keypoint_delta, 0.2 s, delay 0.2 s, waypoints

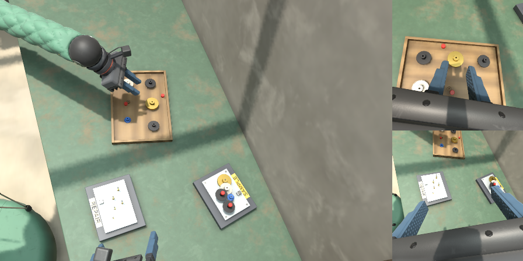R -24 821 121, 14 67 73, 90 -39 18, 110. L -41 1024 643, 68 73 -3, -4 -1 -100, 32. Camera 1143, 13 89 43, 99 -15 0

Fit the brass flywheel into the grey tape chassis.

R499500501501500499501499499 L512523499499502500500501500
